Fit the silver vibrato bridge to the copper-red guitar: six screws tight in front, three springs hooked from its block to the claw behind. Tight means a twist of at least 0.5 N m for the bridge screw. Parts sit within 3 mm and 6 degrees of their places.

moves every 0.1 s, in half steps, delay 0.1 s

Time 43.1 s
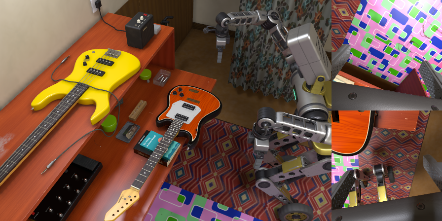C547 R569773607500600500511500599110e635734630 L584765435500600500488500401110e654726422

hold
B500500502
B501500507
B503500513
B505500520
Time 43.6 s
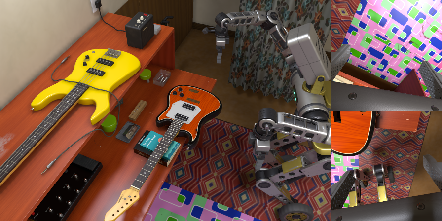C547 R568773605500600500510500600110e634735630 L586765433500600500490500401110e655726421

B506500526
R499500499 L501500499 B507500533
B509500539
B510501545
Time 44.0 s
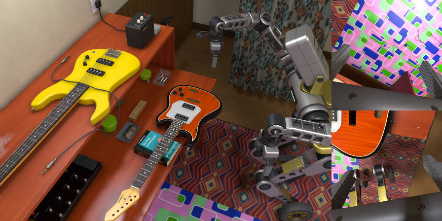C547 R559773595500600500501500600110e624734626 L592765426500600500498500400110e660726420

B511501550
B512501555
B514500560
R500500497 L501500499 B515501565
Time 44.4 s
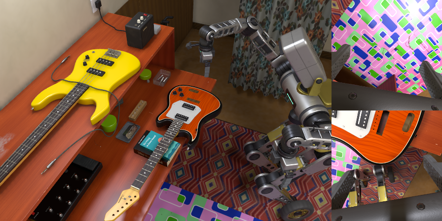C547 R544773575500600500486500599110e605734616 L604765413500600500514500401110e672726418

B515501569
B515501573
B516501576
B518501578
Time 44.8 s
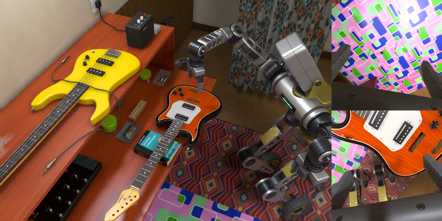C547 R531773544500600500465500594110e582734599 L624765399500600500535500406110e689726419

B518501580
B518502582
B518502583
B519501584
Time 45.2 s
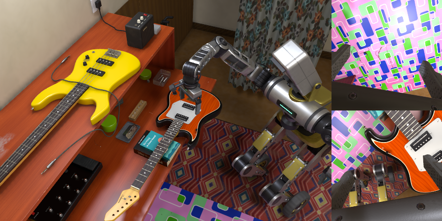C547 R524773507500600500443500582110e560734572 L649765389500600500557500418110e708726424

B519501584
B518501584
B518502583
B518502581
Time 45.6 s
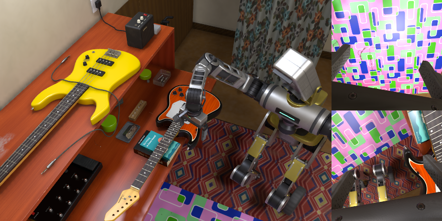C547 R525773472500600500426500567110e544734540 L674765385500600500574500433110e725726434

B518501579
B517501576
B516501573
B515501570
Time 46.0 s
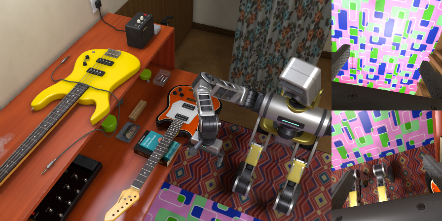C547 R537773432500600500411500545110e538734506 L704765388500600500589500455110e739726447

B514501566
B514501562
B513501557
B511500552
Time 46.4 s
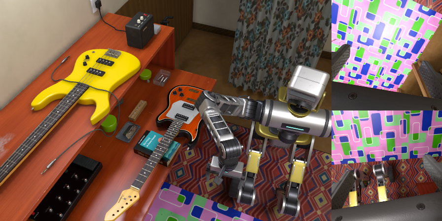C547 R553773406500600500403500526110e539734478 L725765396500600500596500473110e748726461

R499500501 B510500546
L497500500 B509500540
B508500534
B506500528
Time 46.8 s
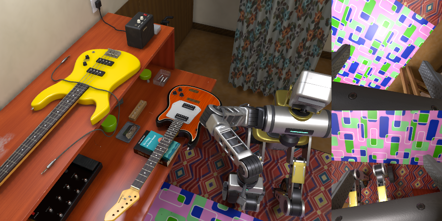C547 R566773390500600500401500513110e543734458 L738765403500600500599500487110e752726471

B505500522
R499500501 B503500516
R497500500 L499500499 B502500509
B504500503
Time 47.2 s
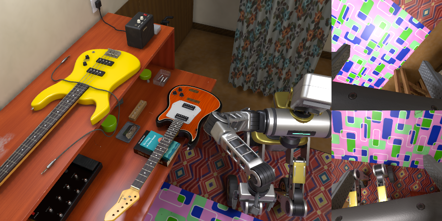C547 R573773383500600500400500507110e546734449 L744765407500600500600500493110e753726476

B514500500
L500500497 B528500500
B538500500
B536500500
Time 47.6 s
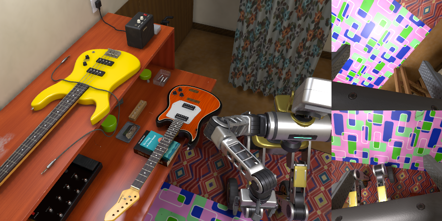C547 R572773378500600499400500507110e545735442 L743765401500600500600500493110e753726471

B524500500
B508500499
B500500495
B500500490
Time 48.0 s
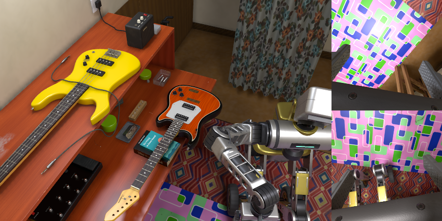C547 R571773366500600500400500507110e545735431 L742765389500600500600500493110e752726459

B503500484
B505500478
R499500501 B507500472
B508500467
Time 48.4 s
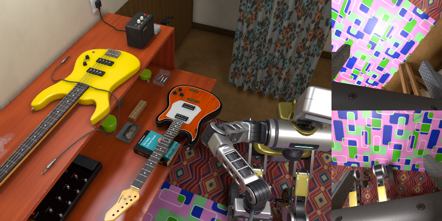C547 R565773369500600500401500512110e542735435 L737765383500600500599500487110e751726454

L499500499 B509500461
R499500501 B510500456
L499500499 B511500452
B513499447
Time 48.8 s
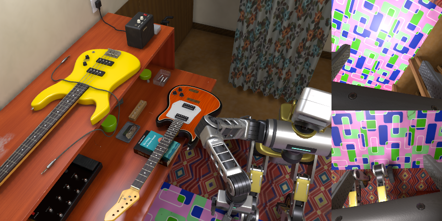C547 R551773376500600500403500525110e537735444 L723765368500600500597500475110e746726438

B514499442
B514499438
B515499435
B516499431
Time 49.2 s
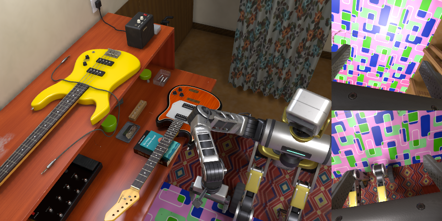C547 R532773389500600500409500542110e531735457 L700765350500600500591500458110e736726415

L499500499 B517499428
R499500501 B517499425
B518499422
B519499419
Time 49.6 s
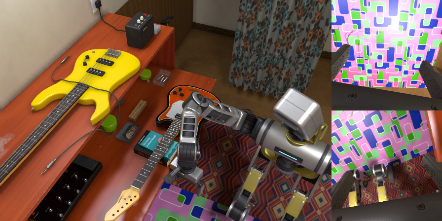C547 R513773409500600500421500561110e527735476 L668765333500600500579500439110e718726389

B519498418
B519498417
B519498416
B519499415
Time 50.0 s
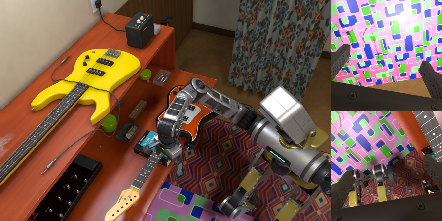C547 R497773437500600500438500579110e527735497 L628765324500600500561500421110e690726366

B520499415
B520499415
B520498416
B519498417
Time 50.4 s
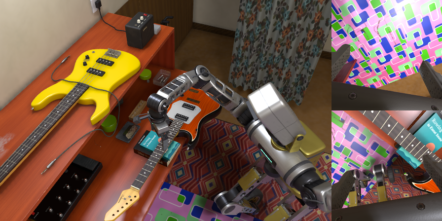C547 R488773467500600500461500592110e533735518 L586765325500600500539500408110e657726350

B519498418
B518499419
B518499422
B517499425
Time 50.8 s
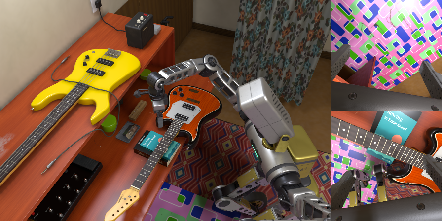C547 R488773499500600500485500599110e544735537 L547765337500600500515500401110e622726343

B517499427
B516499430
B515499434
B514499438
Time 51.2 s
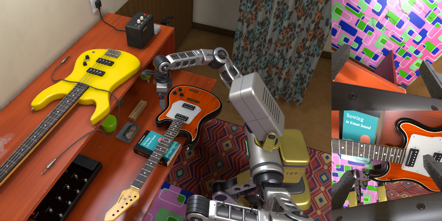C547 R494773525500600500507500600110e557735551 L516765354500600500493500400110e590726344

B514499442
B513499447
R499500499 B511500451
L501500499 B510500456
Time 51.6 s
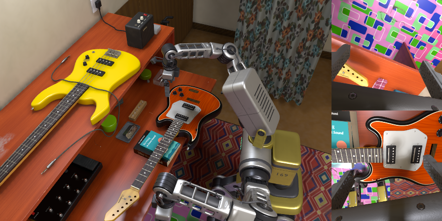C547 R502773545500600500524500597110e570735560 L495765373500600500476500403110e565726350

B509500461
B508500467
B506500472
L501500499 B505500477
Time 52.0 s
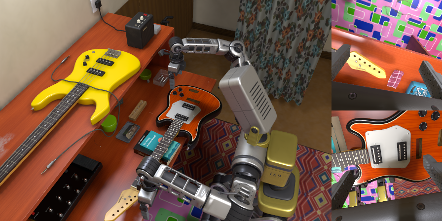C547 R510773557500600500535500594110e579735564 L483765386500600500465500406110e549726357

B504500483
R499500499 L501500499 B503500489
hold
hold
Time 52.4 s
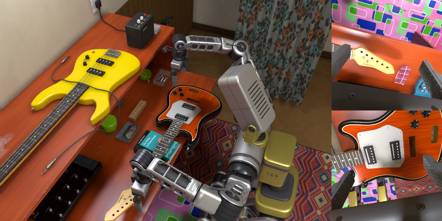C547 R513773561500600500539500592110e583735565 L479765392500600500461500408110e542726360

hold
hold
R475520485502502504470
R449542467506502508500
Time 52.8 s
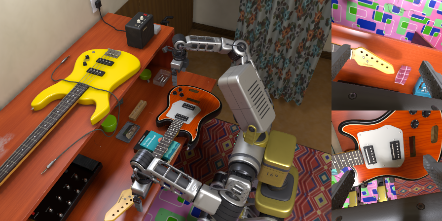C547 R512774561499600500539500592110e583735565 L479765392500600500461500408110e542726360

R427558455509504511500
R416566450509506514500
R410570447509506517500e441510467
R410570447511506518500
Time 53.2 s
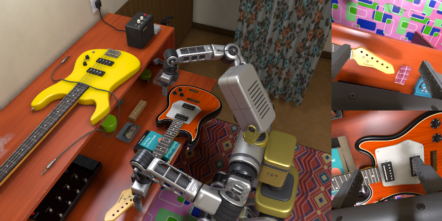C547 R496787551491599506542498591080e574737562 L479765392500600500461500408110e542726360

R417564451512506519500
R423564454511506518500
R423566451508504518500
R418572447508502518500
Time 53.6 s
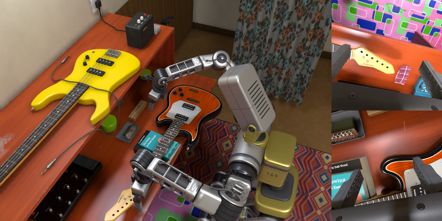C547 R481799541480597514546496589080e561740553 L479765392500600500461500408110e542726360

R418574441506500517500
R422574440505498515500
R433566446502496513500
R446552458500496511500
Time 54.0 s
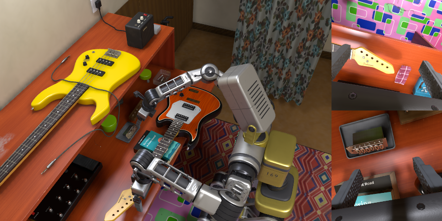C547 R462817527468593519547498589080e547750542 L479765392500600500461500408110e542726360

R469528477
R490510493
hold
hold
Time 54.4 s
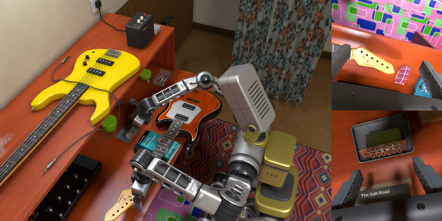C547 R456823523465592518545500589080e542756536 L479765392500600500461500408110e542726360

hold
R493514505
R488530508500500503500
R483542509
R481544509
